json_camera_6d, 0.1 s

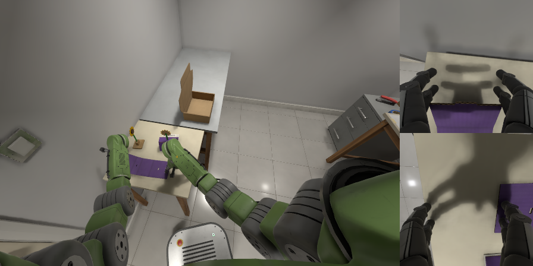R -122 222 877, 2 60 80, -99 -9 9, 126, tips 18 -74 147, 18 74 147, -18 74 147, -18 -74 147. L -484 175 889, -40 51 76, 12 -79 60, 111, tips 18 64 147, 18 -64 147, -18 -64 147, -18 64 147. Base. Camera 850, 0 -60 -80
{"right": {"position": [-0.122, 0.222, 0.877], "rotation": [-0.130, 0.795, -0.593, -0.991, -0.094, 0.092], "gripper": 0.126, "thumb": [0.018, -0.074, 0.147], "index": [0.018, 0.074, 0.147], "middle": [-0.018, 0.074, 0.147], "ring": [-0.018, -0.074, 0.147]}, "left": {"position": [-0.484, 0.175, 0.889], "rotation": [-0.910, -0.331, -0.252, 0.124, -0.794, 0.596], "gripper": 0.111, "thumb": [0.018, 0.064, 0.147], "index": [0.018, -0.064, 0.147], "middle": [-0.018, -0.064, 0.147], "ring": [-0.018, 0.064, 0.147]}, "base": [0.000, 0.000, 0.000]}

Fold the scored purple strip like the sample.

{"right": {"position": [-0.118, 0.228, 0.881], "rotation": [-0.129, 0.791, -0.598, -0.990, -0.071, 0.120], "gripper": 0.117, "thumb": [0.018, -0.074, 0.147], "index": [0.018, 0.067, 0.149], "middle": [-0.018, 0.069, 0.149], "ring": [-0.018, -0.074, 0.147]}, "left": {"position": [-0.504, 0.171, 0.889], "rotation": [-0.895, -0.350, -0.276, 0.124, -0.791, 0.600], "gripper": 0.091, "thumb": [0.018, 0.053, 0.147], "index": [0.018, -0.053, 0.147], "middle": [-0.018, -0.052, 0.147], "ring": [-0.018, 0.052, 0.147]}, "base": [0.000, 0.000, 0.000]}
